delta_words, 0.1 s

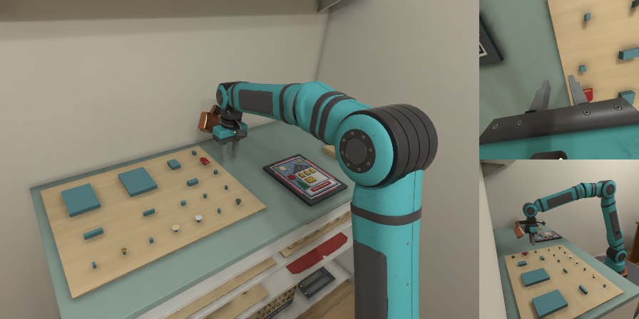R 7 575 890, 1 100 -1, -81 0 -59, 36. Camera 1417, 4 55 83, 100 -8 0

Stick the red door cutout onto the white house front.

R left 60 down 5 away 11 tipaway 0
